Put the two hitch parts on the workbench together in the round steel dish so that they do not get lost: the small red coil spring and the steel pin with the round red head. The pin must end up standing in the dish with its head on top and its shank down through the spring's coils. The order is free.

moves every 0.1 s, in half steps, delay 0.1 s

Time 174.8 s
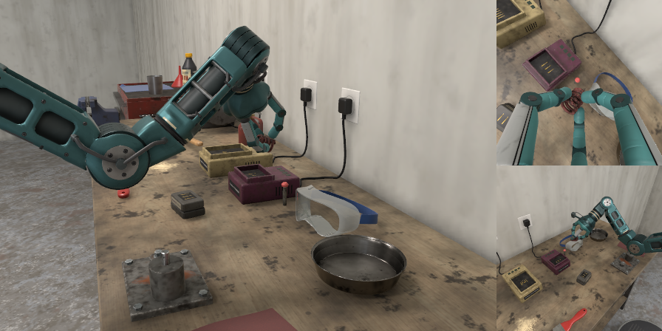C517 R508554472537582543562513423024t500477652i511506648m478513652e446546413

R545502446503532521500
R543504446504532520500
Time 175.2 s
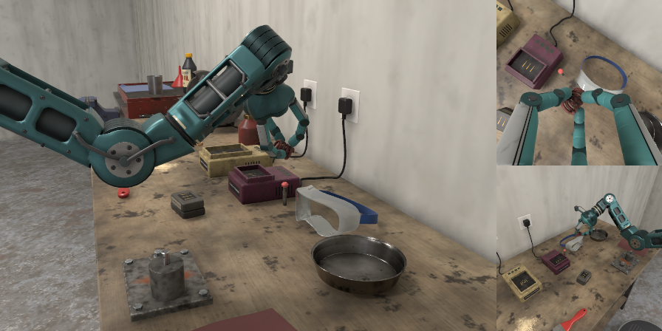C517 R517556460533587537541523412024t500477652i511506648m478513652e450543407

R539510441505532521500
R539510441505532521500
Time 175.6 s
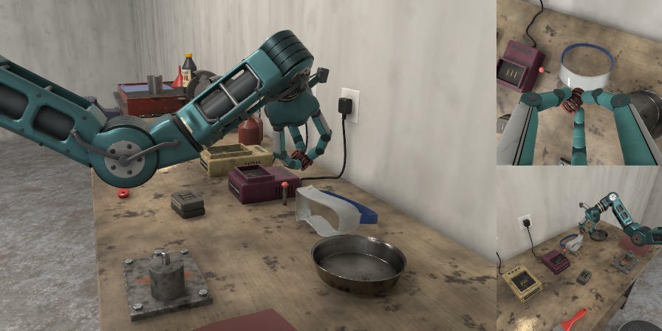C517 R525558448527590534515531406024t500477652i511506648m478513652e453541400

R531518442507532521500
R531518442508532520500
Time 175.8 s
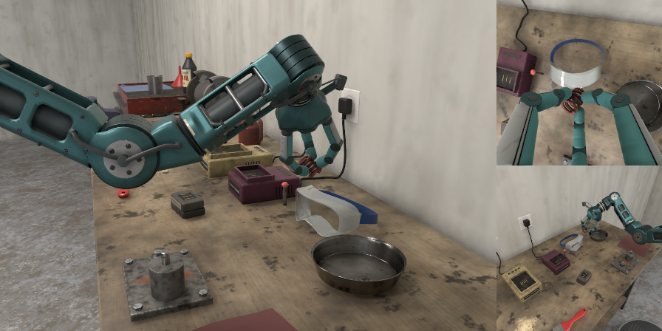C517 R528560441524591534502534406024t500477652i511506648m478513652e454540397

R531520442506530519500
R529522443506530519500
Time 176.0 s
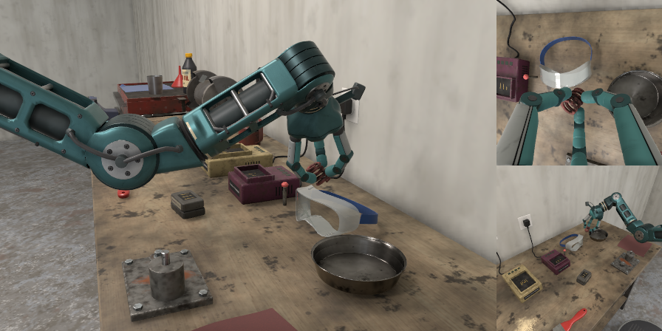C517 R531562435521592534489537408024t500477652i511506648m478513652e455539394

R527524442508532520500
R524526443509532518500
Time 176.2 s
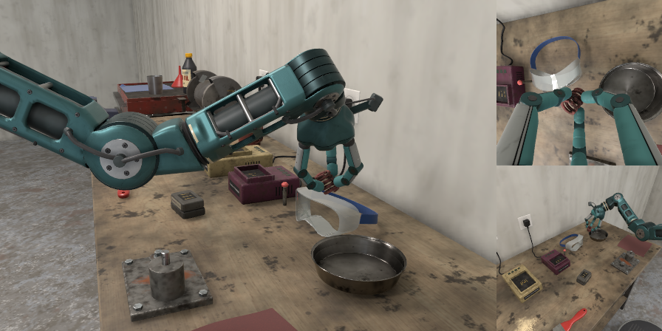C517 R534565429518592534476538411024t500477652i511506648m478513652e456538391

R523528445509532518500
R522532448509532518500
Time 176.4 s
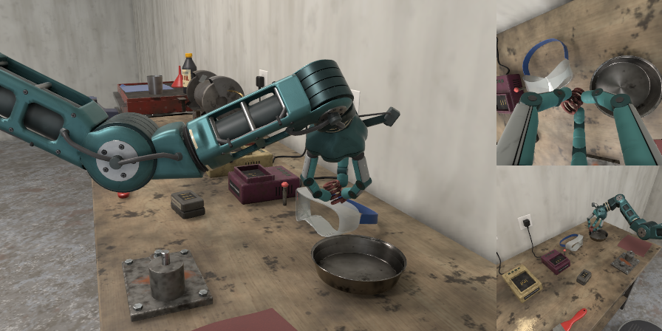C517 R536568423516592535463539416024t500477652i511506648m478513652e456538388

R520534452509532518500
R517538457509532518500
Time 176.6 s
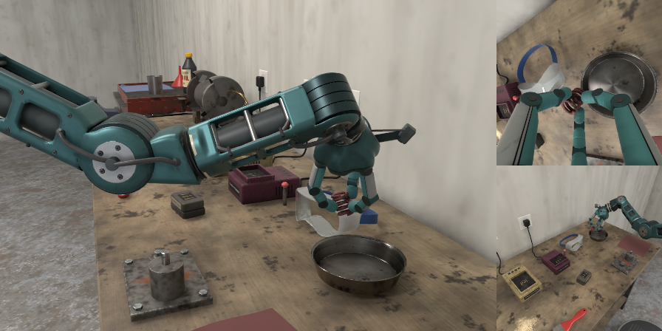C517 R538571418514592537451539422024t500477652i511506648m478513652e457537385

R515542461509532518500
R513546469509532518500
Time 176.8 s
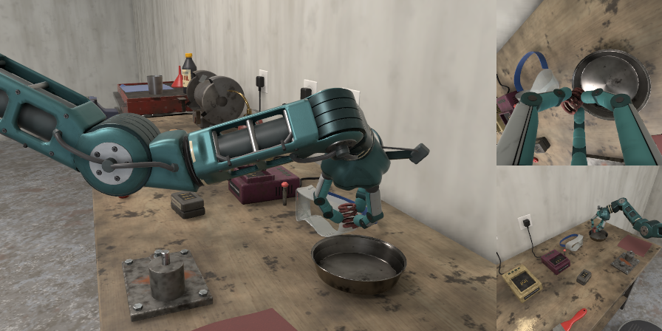C517 R540576414512591539440538430024t500477652i511506648m478513652e457537383

R512546477510530516500
R508544493511526514500
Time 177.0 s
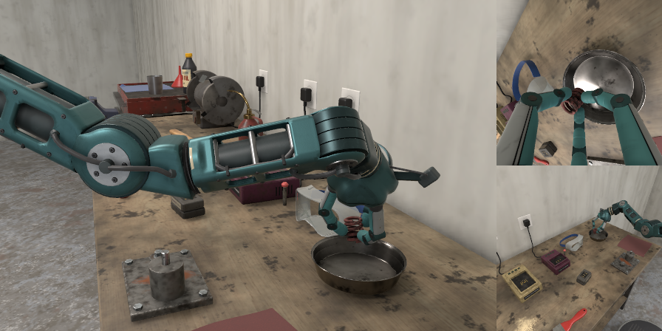C517 R541581412511591541430536438024t500477652i511506648m478513652e457537382

R504536502508520511500
R502520505504510506500
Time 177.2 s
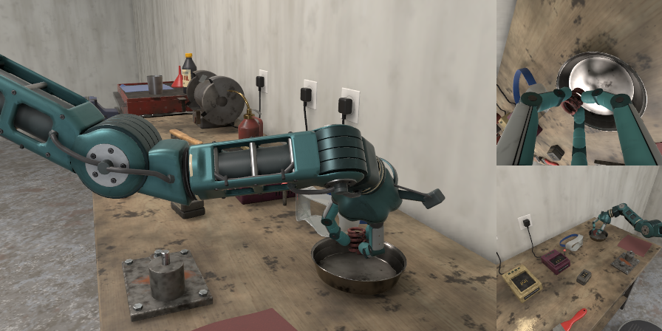C517 R542585412510590543424535445024t500477652i511506648m478513652e457537382

hold
hold
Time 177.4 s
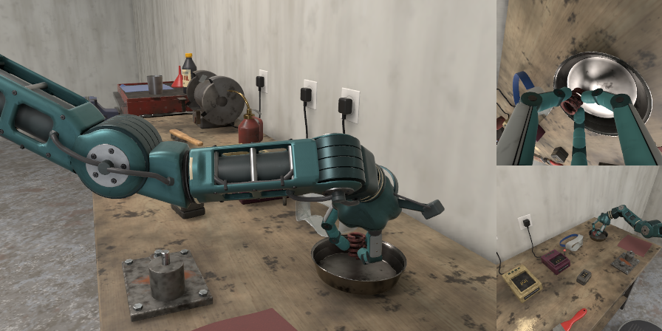C517 R542586412509590543423534446024t500477652i511506648m478513652e457537382

hold
R500504500
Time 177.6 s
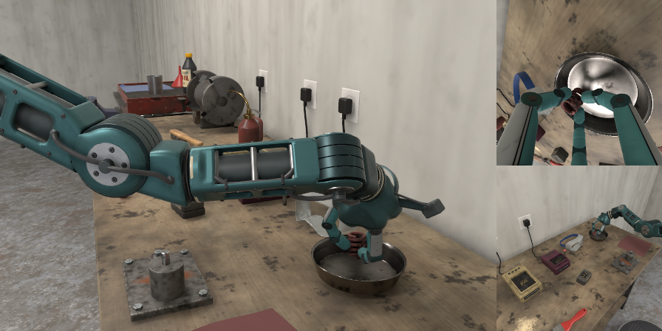C517 R542585412510590543423534446024t500477652i511506648m478513652e457537382

R500508500
R500510500
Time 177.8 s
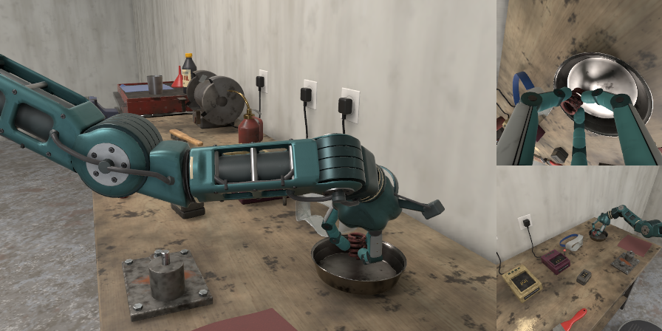C517 R542586412510590543423534446024t500477652i511506648m478513652e457537382

R500510500
R499508497
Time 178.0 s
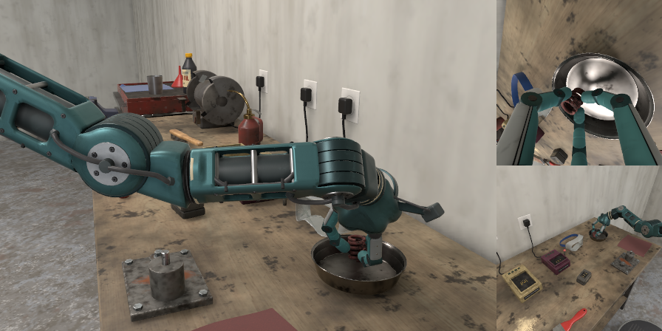C517 R542588412510590543423534446024t500477652i511506648m478513652e457537382

R500506496
hold
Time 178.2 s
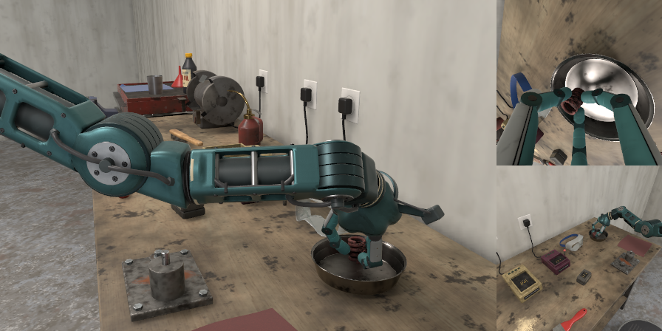C517 R542588412510590543423534446024t500477652i511506648m478513652e457537382

hold
hold
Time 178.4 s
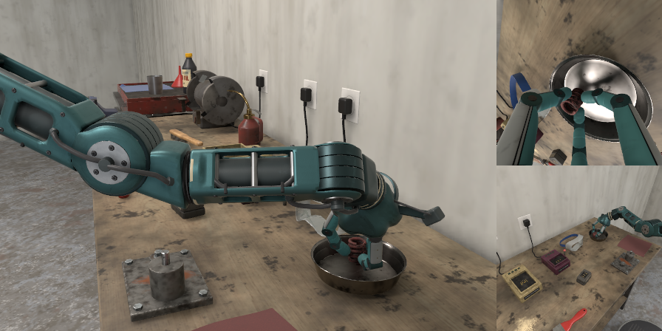C517 R542588411510590543423534446024t500477652i511506648m478513652e457536382

Rt500507497m509495497
Rt500503499m504498499
Rt500499500m499500500
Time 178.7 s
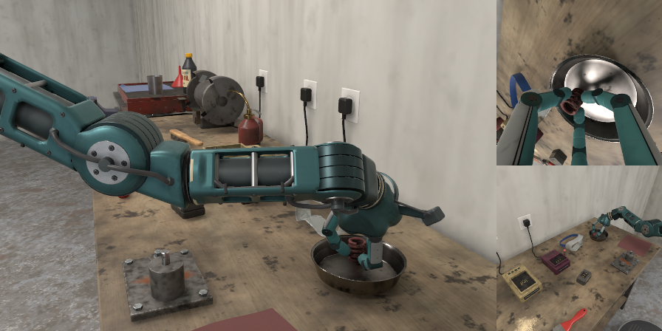C517 R542588411510590543423534446024t500477652i511506648m478513652e457536382

Rt500499500i501501500
Rt500498500i502501500m499501500
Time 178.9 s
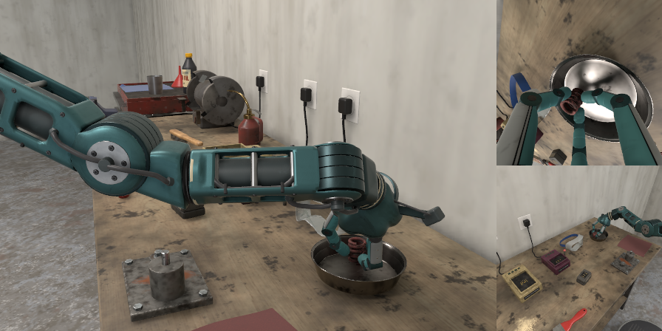C517 R542588411509590543423534446026t500475652i511506648m477513652e457536382

Rt500498500i503502501m498501500
Rt500497500i504502501m497502500
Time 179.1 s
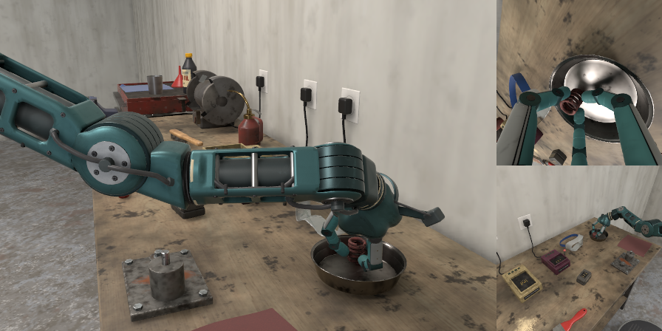C517 R542588411509590543423534446029t500474652i513507648m476514652e457536382

Rt500497500
Ri506503501m499501500
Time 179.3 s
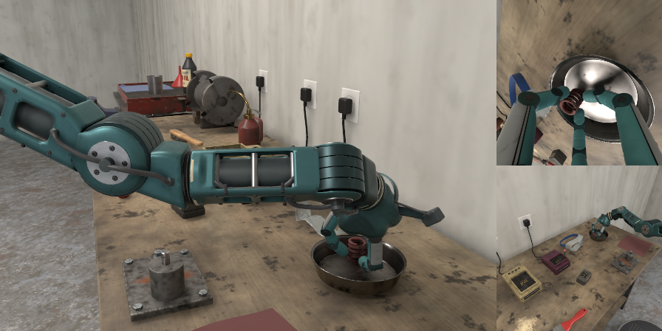C517 R542588412509590543423534446033t500472653i515508649m474515652e457536382

Ri507504502m501500500
Ri508505503
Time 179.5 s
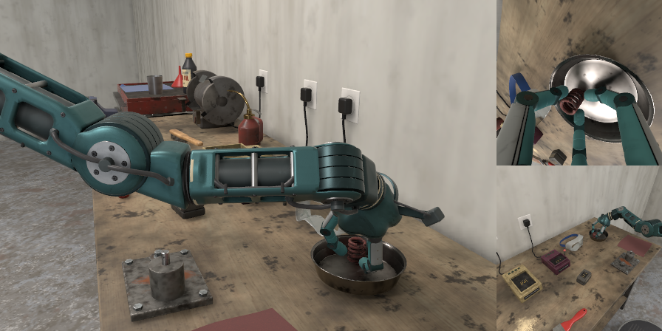C517 R542588411510590543423534446036t500471653i518510650m474515652e457536382

hold
Ri504503502
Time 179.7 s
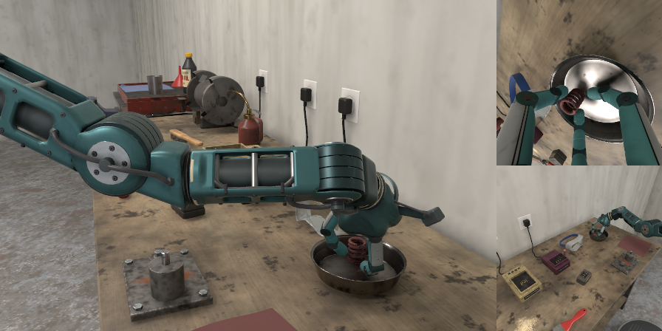C517 R542588412510590543423534446039t500471653i522513651m475514652e457536382

hold
hold
R496482494i501501500
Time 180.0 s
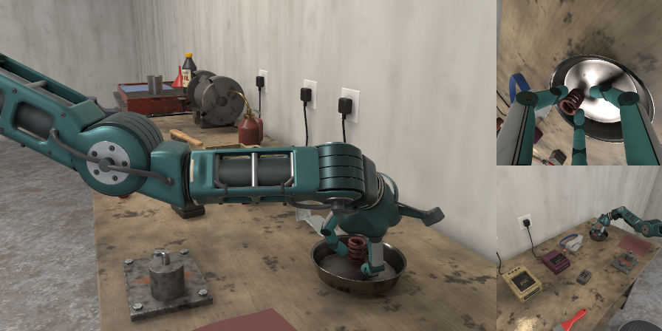C517 R542588411510590543423534446041t500471653i524514652m475514652e457536382

R496462489
R497442487
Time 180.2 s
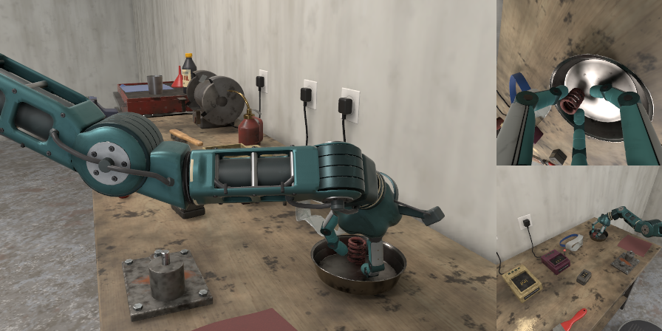C517 R541586411510590543423534446041t500471653i525514652m475514652e456538381

R498432495t500503500i498499500m502499500
R498428517494496504500t500505500i496498500m504498500
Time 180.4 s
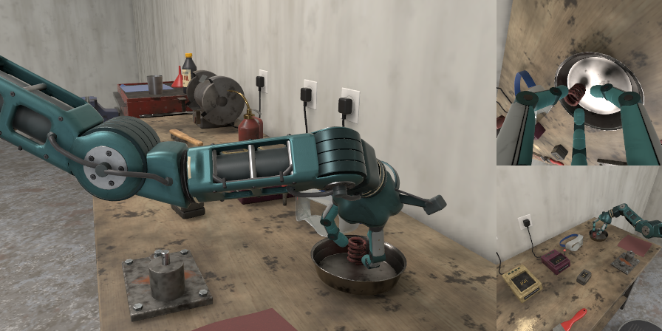C517 R541580410510590543423534446041t500471653i525514652m475514652e456537381

R495432546487492504500t500505500
R490440578482488504500t500504500i496498500m504498500
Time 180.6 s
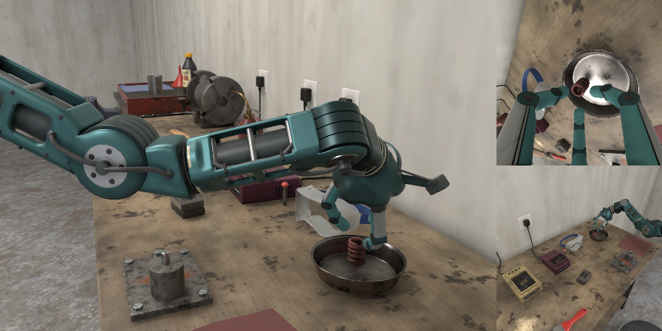C517 R541572412508591541423532444036t500475653i523513652m477513652e458535384

R483454597481486506500t500502499i497498499m503498499
R479466608482486504500t500506498i493496497m507496497
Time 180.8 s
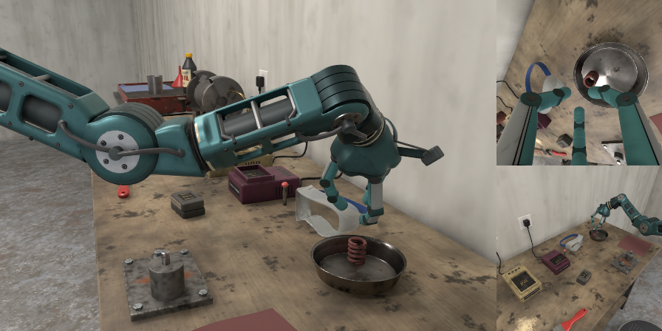C517 R540567420505594535426527439031t500477652i521512652m479512652e460531390

R476476611483486503500t500501500i499500500m501500500
R472484609484488501500t500503499i497498499m503498499
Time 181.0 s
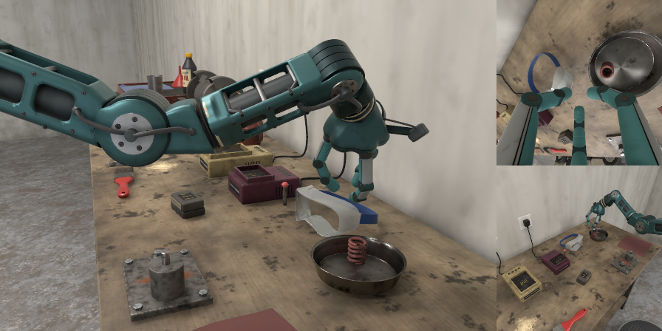C517 R537563432502596529428522434024t500480651i518510651m482510651e461529398

R468490607484488501500t500498501i502501502m498501502
R464496607487488500500t500498501
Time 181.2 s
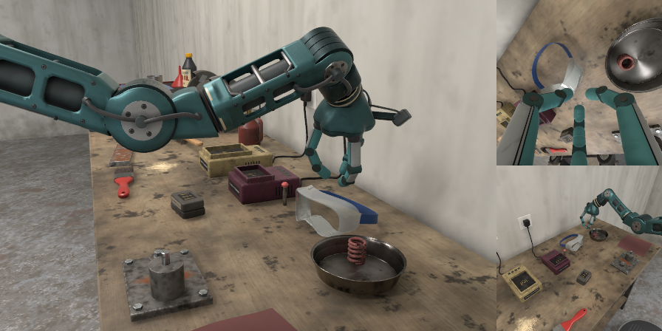C517 R534562443500597523431517429024t500480651i518510651m483510651e460527405

R461500608487488498500
R460506605488488496500
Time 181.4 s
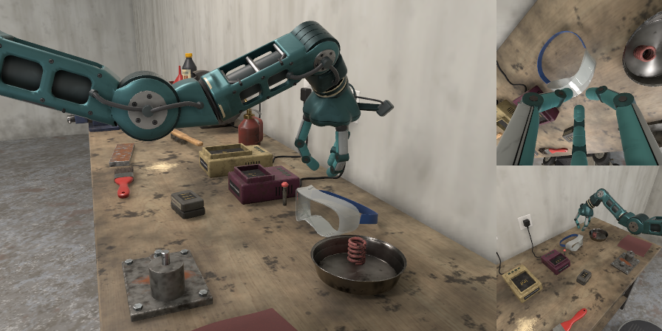C517 R531562454499598519435513426027t500478652i519511652m481511652e458525413

R459512605487488494500
R456524597487490494500
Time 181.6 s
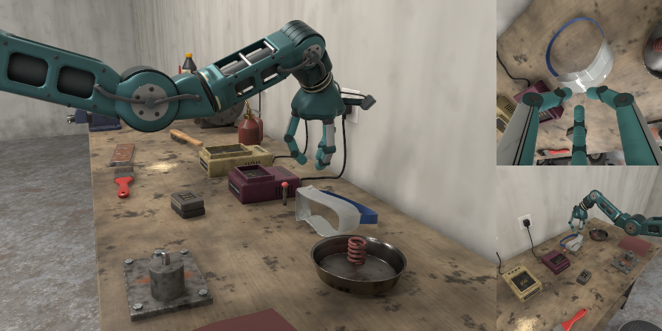C517 R527563465500599514438511422028t500478652i519511653m481511653e456524420

R458530588489490495500
R463536573491492496500
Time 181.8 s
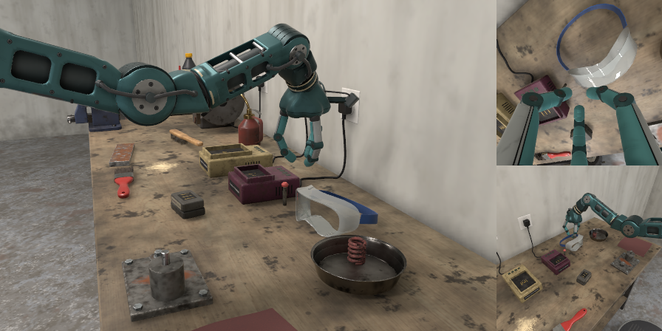C517 R522565475502600509441508420028t500478653i519511653m481511653e453523426

R471538557494494495500
R479536537496496494500
